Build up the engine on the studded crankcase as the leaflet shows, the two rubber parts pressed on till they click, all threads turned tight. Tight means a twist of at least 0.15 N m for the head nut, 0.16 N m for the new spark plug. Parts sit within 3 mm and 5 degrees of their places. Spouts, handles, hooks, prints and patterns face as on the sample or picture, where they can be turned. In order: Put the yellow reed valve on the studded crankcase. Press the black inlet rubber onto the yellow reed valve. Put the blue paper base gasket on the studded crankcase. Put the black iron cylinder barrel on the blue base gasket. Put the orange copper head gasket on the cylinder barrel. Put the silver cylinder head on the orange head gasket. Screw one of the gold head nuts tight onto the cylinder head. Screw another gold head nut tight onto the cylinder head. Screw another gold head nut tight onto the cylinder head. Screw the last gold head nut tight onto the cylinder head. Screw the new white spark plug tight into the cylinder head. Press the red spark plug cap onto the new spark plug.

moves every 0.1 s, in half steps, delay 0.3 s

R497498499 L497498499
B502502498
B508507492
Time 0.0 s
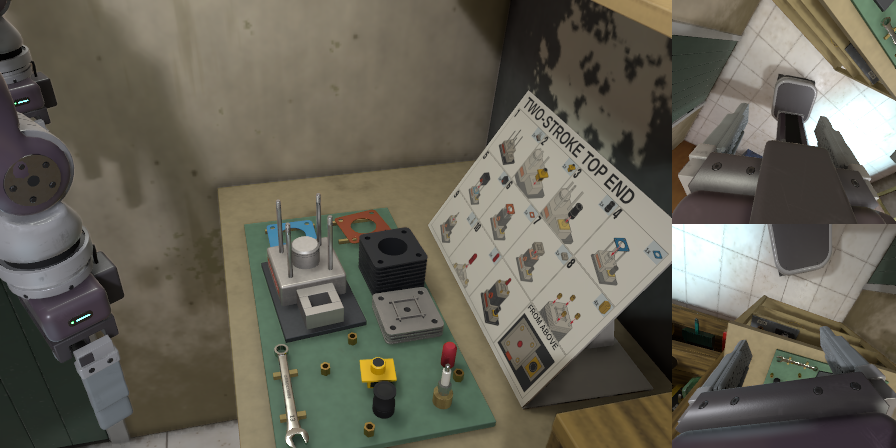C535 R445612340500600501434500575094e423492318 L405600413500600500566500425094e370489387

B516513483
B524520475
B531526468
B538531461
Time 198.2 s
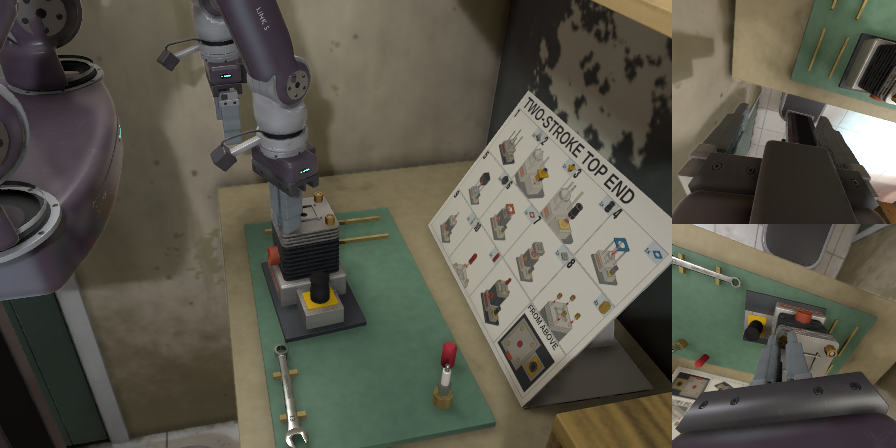C535 R485631429501600501444500583012e460513404 L454620486500600500528500404094e436496475

R497498499500614500500
R497498499500616500500
R497498499500612500500
R497498499500594500500
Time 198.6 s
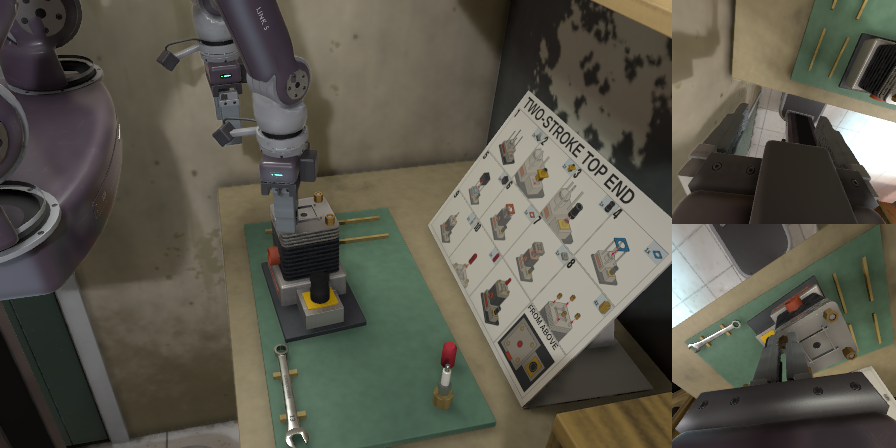C535 R485631429501600501522499598012e460513404 L454620486500600500528500404094e437496475

R499500498500570500500
R499500498500540500500
hold
hold
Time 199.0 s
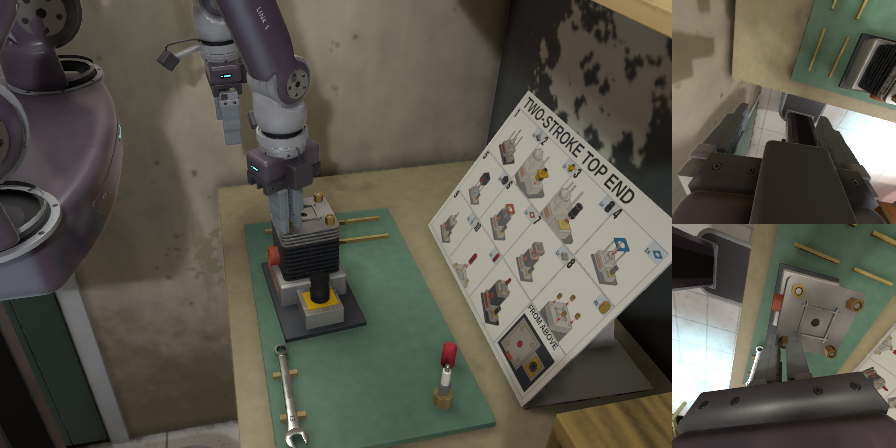C535 R485631429501600500580499560013e460513404 L454620486500600500528500404094e436496475

R499500498500504500510
R499500498500504500508
R498496496
R498480496
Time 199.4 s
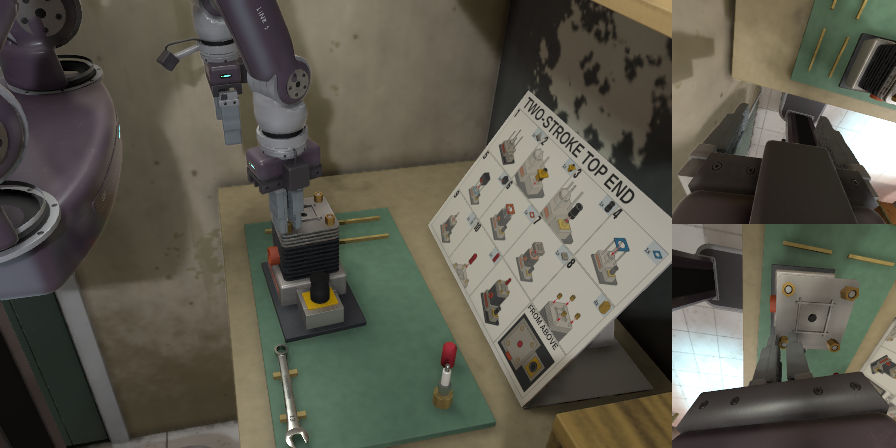C535 R485631429501600500586499551019e460513404 L454620486500600500528500404094e437496475

R501464493502496499500
R523456473500476500500
R548460449500452500500
R567478432500438500503
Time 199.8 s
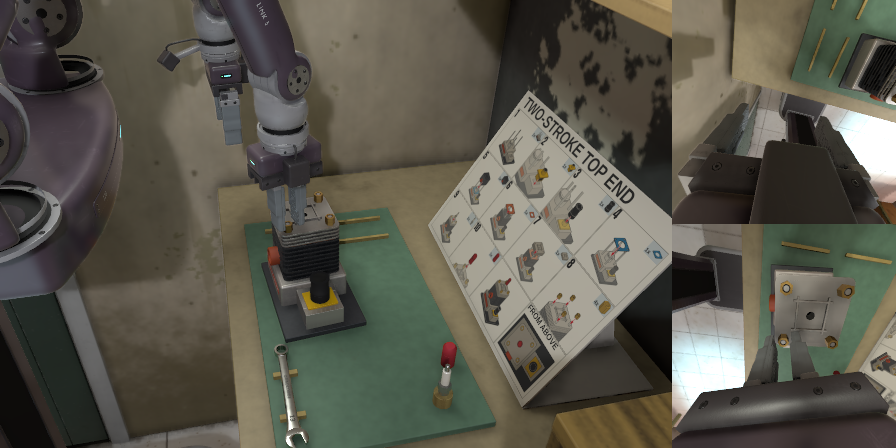C535 R485628429501600500586499550021e460512404 L454620487500600500528500404094e436496475

R574498425500430500500
R576514424498428501500
R574522425497428499500
R573526425499428498500
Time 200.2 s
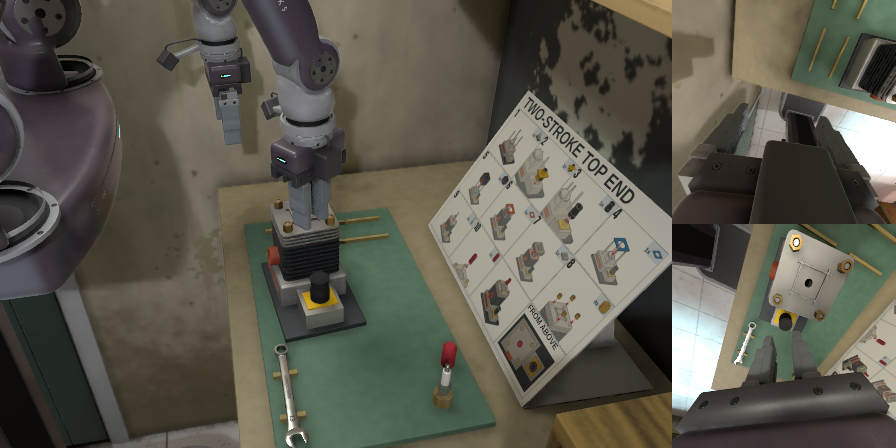C535 R496622419501600501563499577024e462508396 L454620486500600500528500404094e437496476

R573528425499428498503
R573532425499428498500
R573536427499430498500
R571538428499432498500
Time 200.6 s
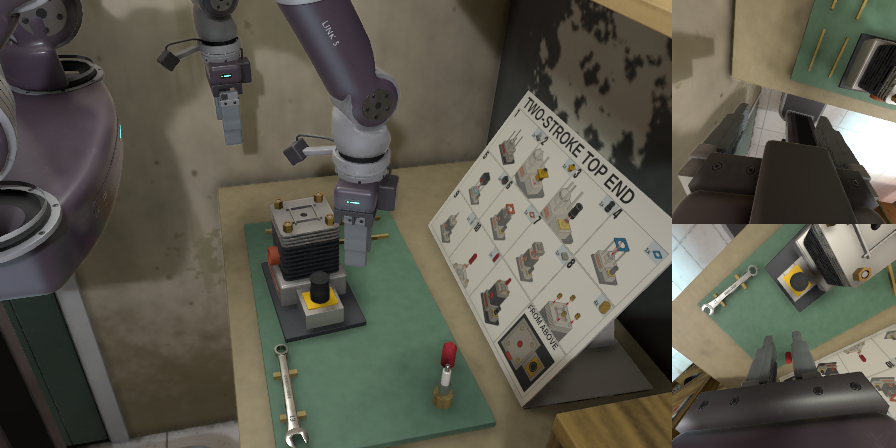C535 R512627403500600501516499599027e473513387 L454620486500600500528500404094e436496475

R570542429499432498500
R564542436499438498500
R554542444499446498503
R537536460499462498500
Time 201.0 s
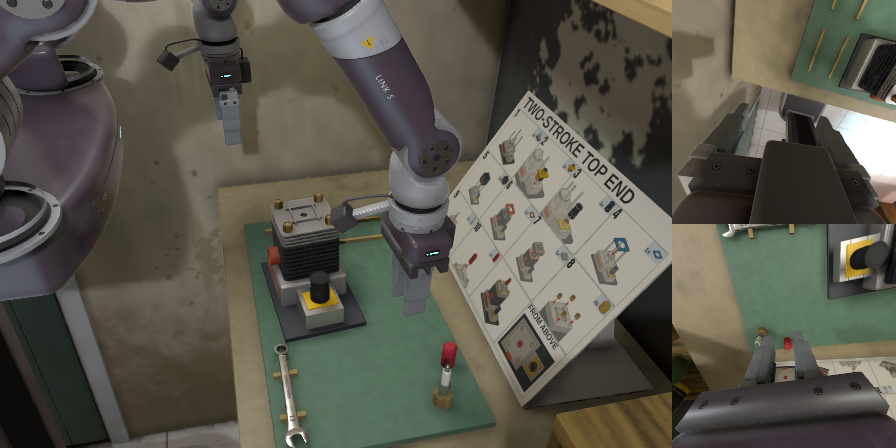C535 R528635388500600501466499594027e483522379 L454620486500600500528500404094e436496475

R520530476499478498500
R507524491
R501516497
R500508500499500498500
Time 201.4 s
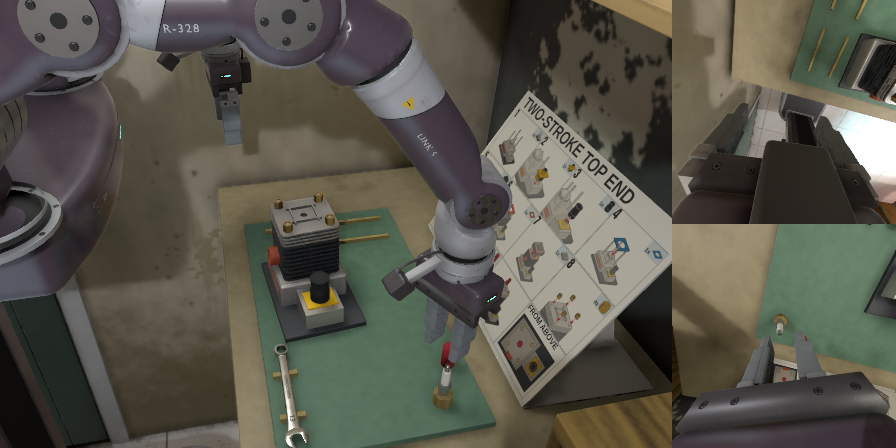C535 R539643378500600501436499577030e491534372 L454620486500600500528500404094e436496475

hold
hold
hold
R497508499
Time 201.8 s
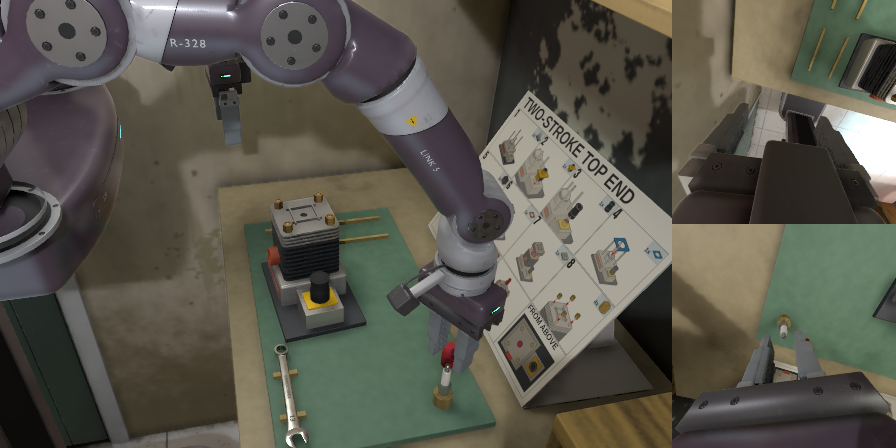C535 R539646377501600500434500575030e492538371 L454620486500600500529500404094e436496475

R497520499
R497532499
R498538501
R498542501
R497540499
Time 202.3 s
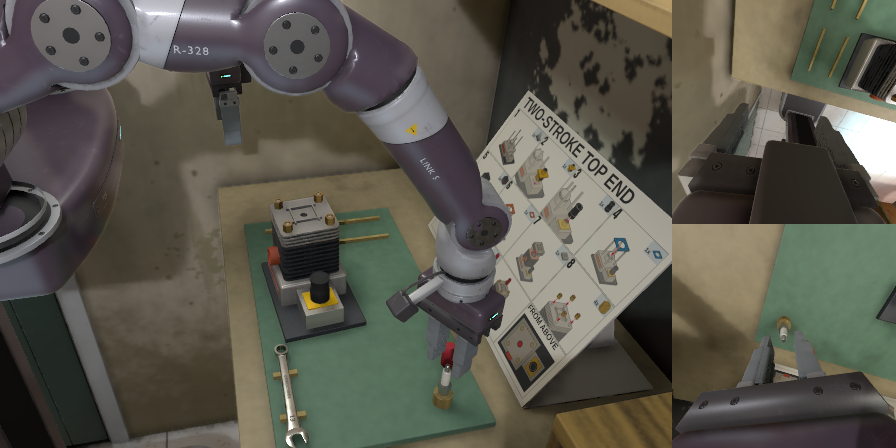C535 R539649377501600500434500575030e492540371 L454620486500600500528500404094e436496475

R497532499
R497524499
R500512500
R498502501499500498479
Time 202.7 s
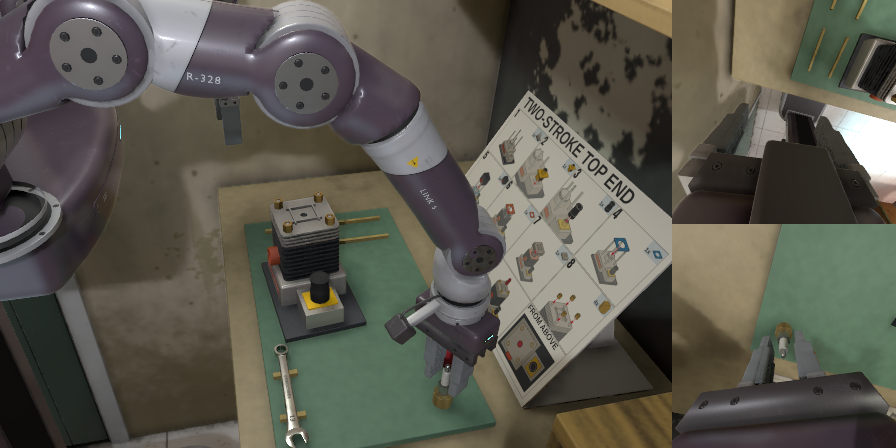C535 R539658377500600500434500575030e494547372 L454620486500600500528500404094e436496475

hold
R497498499
hold
R497494499
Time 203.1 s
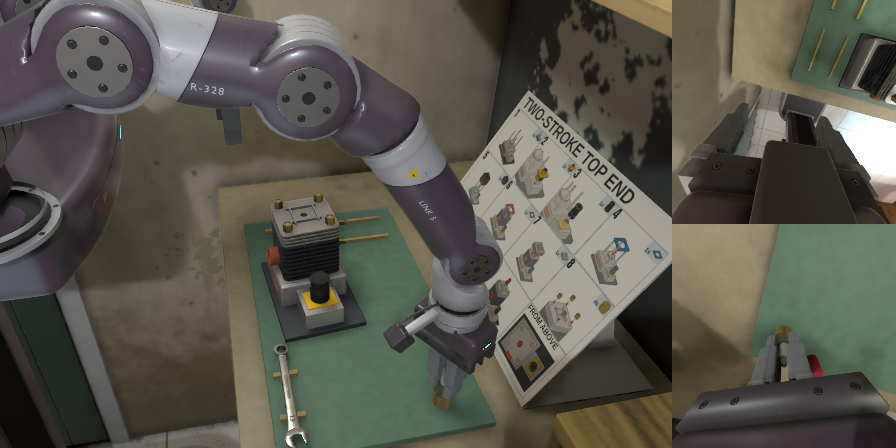C535 R539661377501600500434501576015e494550372 L454620486500600500528500404094e436496475

R497480499
R496460502500496500500
R487434514500480500500
R474418531501460502500
R460416550501436502500
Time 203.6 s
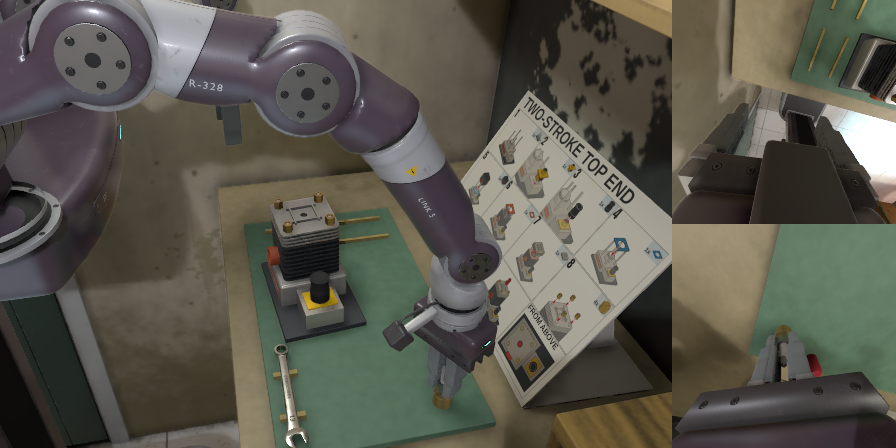C535 R539659377501600500434501576015e494549372 L454620486500600500528500404094e436496475

R450424561499418503500
R445432569499408503500
R442438573501404502500
R438444574501402502500
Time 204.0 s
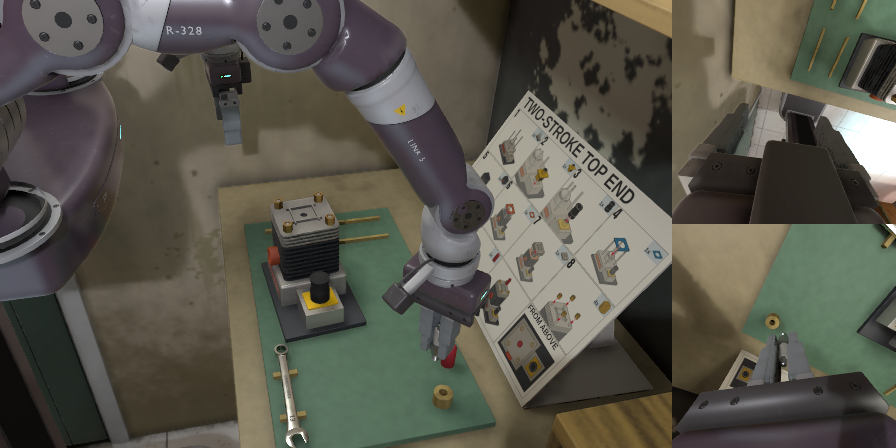C535 R535644383502600500416501555015e489533375 L454620486500600500529500404094e436496475

R438446574501398502500
R437450577501396502500
R437454577501396502500
R437458577501394502500
